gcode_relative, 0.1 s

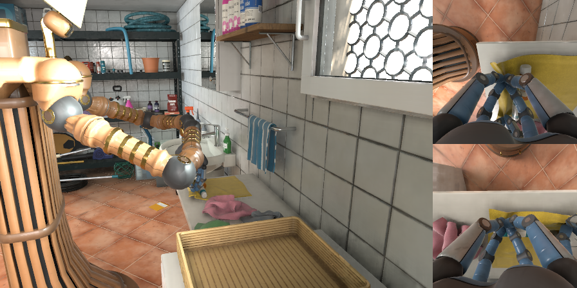R 575 -70 50, 0 0 -100, 76 66 0, 1, tips 0 -9 180, 9 -1 173, 3 11 179, -10 4 178. L 586 89 49, 0 0 -100, 76 66 0, 1, tips 0 9 179, 12 -3 178, 0 -12 176, -16 -1 177. Base. Camera 264 -1393 611, 29 92 -25, 95 -31 -1

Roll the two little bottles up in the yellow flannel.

T1 G91 G1 X1.2 Y-0.5 Z0.5 A0.0 B0.0 C0.0 S0.0
T2 G91 G1 X0.3 Y-0.3 Z1.7 A0.0 B0.0 C0.0 S0.0
